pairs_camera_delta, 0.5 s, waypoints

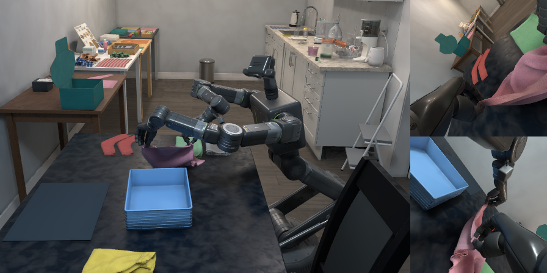R -66 26 1899, -20 85 48, -95 -5 -31, 1, tips 16 42 123, 20 59 125, 4 57 125, -13 53 121, -28 55 109. L -269 38 1856, -28 88 39, 39 47 -79, 2, tips 16 -41 122, 21 -58 125, 4 -58 125, -12 -53 122, -28 -55 109. Base. Camera 1632, 2 -93 -37

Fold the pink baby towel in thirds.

R: position x=-16 y=-88 z=-2 rotation rx=-1.8 ry=-8.4 rz=+1.9 grip=-1 thumb thumb_x=+0 thumb_y=+4 thumb_z=-2 index index_x=+0 index_y=-6 index_z=-2 middle middle_x=+0 middle_y=-1 middle_z=-1 ring ring_x=+0 ring_y=+0 ring_z=+0 little little_x=+0 little_y=+0 little_z=+0 | L: position x=+4 y=-69 z=-47 rotation rx=+2.7 ry=-6.9 rz=+3.0 grip=-2 thumb thumb_x=+0 thumb_y=-4 thumb_z=-2 index index_x=+0 index_y=+6 index_z=-2 middle middle_x=+0 middle_y=+3 middle_z=-1 ring ring_x=+0 ring_y=+0 ring_z=+0 little little_x=+0 little_y=+0 little_z=+0 | base forward=+0 left=+0 turn_left=+0.0
